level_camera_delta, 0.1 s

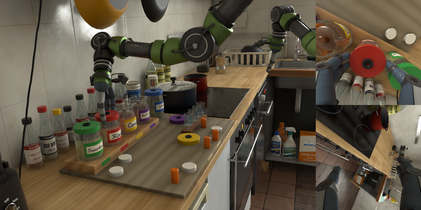R 501 230 1512, -24 65 72, -21 -76 62, 126, tips 0 -75 146, 12 74 147, -12 74 147. L -196 316 1006, 0 100 0, -7 0 -100, 77, tips 0 47 145, 12 -48 146, -12 -47 146. Base. Camera 460, -2 28 96, 100 6 0

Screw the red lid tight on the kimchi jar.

R500500500i500500500m500500500 L500501500500504500483t500477497i500520499m500521499 B500500500
